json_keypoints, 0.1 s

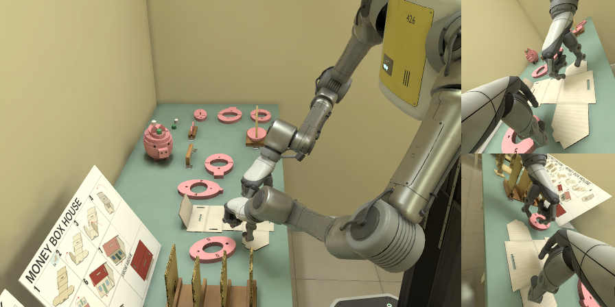R 435 -154 794, 1 0 -100, 82 57 1, 24, tips 15 23 122, 17 78 124, 7 47 80, -11 43 71. L 508 -22 806, 11 -20 -97, -47 85 -22, 18, tips 16 -25 122, 18 -72 122, 6 -47 79, -11 -43 71. Base. Camera 632 1018 1606, -9 -88 -47, -99 11 -2
{"right": {"points": [433.8, -153.7, 914.2, 416.6, -166.2, 794.1, 452.6, -141.3, 794.3], "thumb": [15.1, 22.6, 122.2], "index": [17.1, 78.2, 123.6], "middle": [6.7, 47.1, 79.8], "ring": [-10.8, 43.3, 71.1]}, "left": {"points": [495.2, 1.3, 922.8, 499.3, -5.9, 801.6, 517.4, -38.4, 810.2], "thumb": [15.5, -25.1, 121.7], "index": [17.9, -72.2, 122.1], "middle": [6.4, -46.8, 79.2], "ring": [-11.1, -43.4, 70.6]}, "base": [0.0, 0.0, 0.000]}

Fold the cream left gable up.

{"right": {"points": [433.8, -153.9, 914.0, 416.7, -166.3, 793.9, 452.4, -141.6, 794.1], "thumb": [15.2, 22.7, 122.2], "index": [17.1, 78.4, 123.7], "middle": [6.6, 46.7, 80.0], "ring": [-10.9, 43.4, 71.6]}, "left": {"points": [484.3, 33.3, 910.0, 488.4, 22.1, 788.8, 502.9, -15.3, 799.9], "thumb": [15.5, -23.1, 121.7], "index": [16.9, -78.2, 123.1], "middle": [6.4, -46.9, 79.6], "ring": [-11.1, -43.3, 70.9]}, "base": [0.0, -0.1, 0.000]}
